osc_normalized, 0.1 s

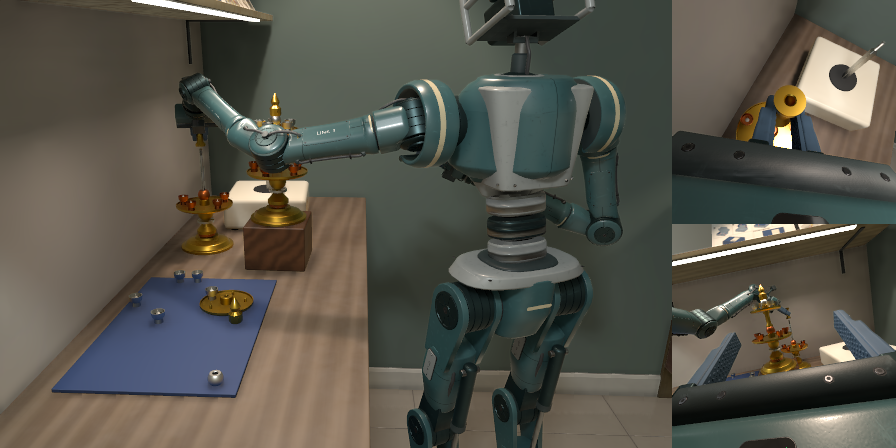R 305 75 306, 46 80 38, 87 -50 1, 110. L 581 616 326, 74 -9 -67, -12 -99 0, 17. Base. Camera -1004 775 577, 90 -32 -31, -33 -94 0

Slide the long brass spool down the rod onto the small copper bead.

[0.000, 0.000, 0.000, 0.000, 0.000, 0.000, -1.00, 0.001, 0.001, -0.029, 0.000, 0.000, 0.000, 0.84, 0.000, 0.000, 0.000]
